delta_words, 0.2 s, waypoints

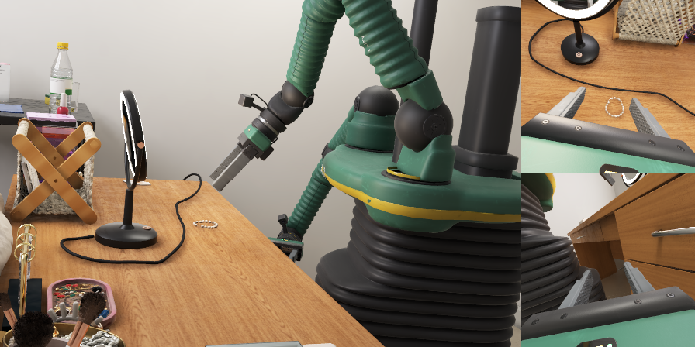R 101 551 1687, -21 1 -98, -98 2 21, 60. L -67 278 1386, -60 79 -8, -13 0 99, 85. Base. Camera 1155, 2 18 98, 99 -10 0

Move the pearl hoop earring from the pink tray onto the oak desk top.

done
